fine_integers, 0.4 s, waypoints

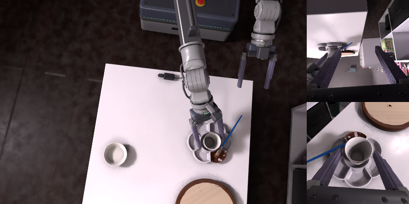R 884 119 42, 62 38 -69, 52 -86 0, 73. L 679 236 71, 82 9 -57, -10 99 0, 80. Camera 979 -62 972, -20 -3 -98, -15 99 0
88427,11890,4199,-26076,-7218,-11164,7331,67941,23624,7134,-1099,21708,619,8000

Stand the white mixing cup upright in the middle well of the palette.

87871,11565,4595,-25853,-7145,-11493,7971,67944,23620,7120,-1097,21696,622,8000
